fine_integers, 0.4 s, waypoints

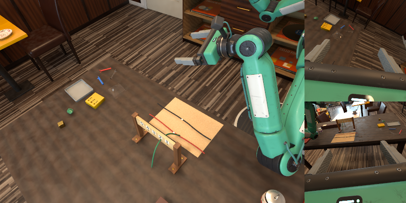R 593 -35 1090, -7 98 -18, 100 7 0, 110. L 423 513 1116, 94 3 -35, 10 -98 19, 110. Camera 127 997 1511, 47 -45 -76, -78 -62 -11
59302,-3507,109023,-12848,-13812,-10720,11000,42268,51267,111618,24846,2959,17255,11000

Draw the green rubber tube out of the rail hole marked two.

59304,-3494,109055,-12838,-13818,-10729,11000,42177,57472,102679,26681,10602,13476,11000
